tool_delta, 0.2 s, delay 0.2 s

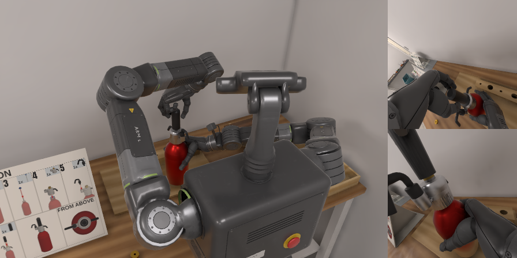R -60 881 964, -70 55 -46, -55 -1 83, 90, tips 14 -2 125, 21 108 122, 4 98 126, -13 100 123, -28 99 105. L -54 686 971, -1 100 1, 98 2 -18, 32, tips 15 -23 125, 23 -70 126, 6 -70 125, -10 -41 63, -22 -40 55. Base. Camera 1002, 1 61 79, 100 -1 0

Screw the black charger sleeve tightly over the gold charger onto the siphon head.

R500500501501499501485t501527502i500491503m499483500r500493501l500500500 L499500500500500493501t500500500i500500500m500499500r500500502l500501504 B500500500
